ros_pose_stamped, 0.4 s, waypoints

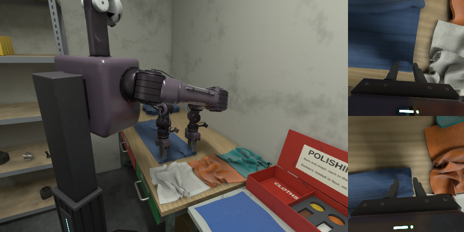R 520 -177 867, 0 0 -100, -52 -85 0, 38. L 355 -76 860, -1 1 -100, -50 -86 0, 38. Base. Camera -385 -614 1441, 79 50 -34, 55 -84 3
right_pose: {position: {x: 0.5203, y: -0.1772, z: 0.8671}, orientation: {x: 0.963, y: -0.270, z: -0.001, w: 0.001}}
right_gripper: {position: 0.0384}
left_pose: {position: {x: 0.3548, y: -0.0755, z: 0.8601}, orientation: {x: -0.965, y: 0.261, z: 0.004, w: 0.003}}
left_gripper: {position: 0.0383}
base: {forward: 0.0000, left: 0.0000, turn_left: 0.000}

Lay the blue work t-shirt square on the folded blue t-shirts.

right_pose: {position: {x: 0.5215, y: -0.1748, z: 0.8475}, orientation: {x: 0.965, y: -0.263, z: 0.000, w: -0.001}}
left_pose: {position: {x: 0.3550, y: -0.0760, z: 0.8476}, orientation: {x: -0.965, y: 0.262, z: 0.004, w: 0.002}}
base: {forward: 0.0000, left: 0.0001, turn_left: 0.000}
